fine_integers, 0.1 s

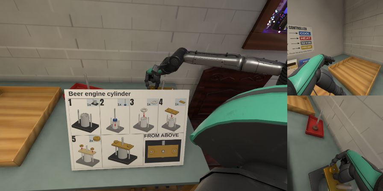R 473 -466 140, -2 0 -100, 100 -1 -2, 5, tips 2 31 124, 28 59 125, 7 44 71, -9 40 63, -21 40 57. L 485 249 204, 61 -41 -67, -78 -48 -41, 96, tips 15 12 123, 21 -106 124, 4 -106 125, -13 -107 122, -28 -104 102. Base. Head -41 37. Camera 107 -57 555, 54 -53 -66, -65 -75 6
47312,-46614,14013,-22232,-22048,246,498,241,3149,12440,2780,5886,12546,687,4407,7062,-945,4049,6297,-2070,3968,5703,48513,24887,20378,23828,-16039,12695,9600,1503,1196,12309,2112,-10564,12424,397,-10618,12530,-1256,-10691,12154,-2814,-10438,10222,0,0,0,-7173,6443

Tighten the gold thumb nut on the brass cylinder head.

47300,-46594,14052,-22239,-22045,252,0,1441,3749,12240,1980,5286,12246,685,4402,7067,-949,4047,6292,-2039,3971,5720,48488,24900,20389,23826,-16037,12700,9600,1501,1194,12310,2112,-10562,12425,397,-10616,12531,-1257,-10692,12153,-2814,-10437,10222,-6,6,-2,-7172,6443
